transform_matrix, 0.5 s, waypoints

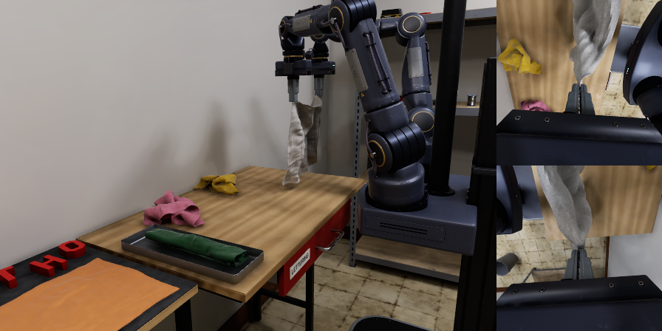R 427 -217 1141, 0 0 -100, 100 2 0, 2. L 423 24 1141, 0 0 -100, -100 -2 0, 2. Base. Camera -107 1166 1219, 52 -82 -24, -85 -53 -3
right matrix: -0.015 1.000 0.002 0.427 1.000 0.015 0.000 -0.217 0.000 0.002 -1.000 1.141; gripper: 0.002
left matrix: 0.019 -1.000 -0.002 0.423 -1.000 -0.019 0.000 0.024 0.000 0.002 -1.000 1.141; gripper: 0.002
base: 0.000 0.000 0.000

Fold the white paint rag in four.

right matrix: -0.016 1.000 0.002 0.384 1.000 0.016 0.000 -0.223 0.000 0.002 -1.000 1.143; gripper: 0.003
left matrix: 0.019 -1.000 -0.003 0.380 -1.000 -0.019 0.000 0.036 0.000 0.003 -1.000 1.143; gripper: 0.003
